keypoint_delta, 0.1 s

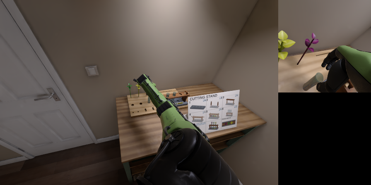R 95 576 686, 5 100 3, 67 -6 74, 44, tips 15 17 124, 24 76 126, 6 77 125, -10 40 66. Base. Head -49 40. Camera 731, 0 64 76, 100 0 0

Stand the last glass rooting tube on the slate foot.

R502512500495501499501500506t500500500r500500500 B500500500
